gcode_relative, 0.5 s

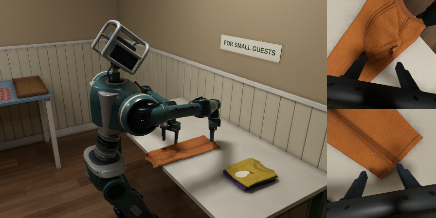R 585 -52 67, 0 1 -100, 61 80 1, 69. L 337 19 78, 0 0 -100, -49 87 1, 69. Base. Camera -415 -1232 874, 46 80 -38, 87 -49 0

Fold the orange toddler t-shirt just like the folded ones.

T1 G91 G1 X3.8 Y-21.8 Z1.6 A0.1 B0.1 C-19.3 S60.4
T2 G91 G1 X67.1 Y18.1 Z4.1 A0.0 B-0.1 C15.4 S61.3
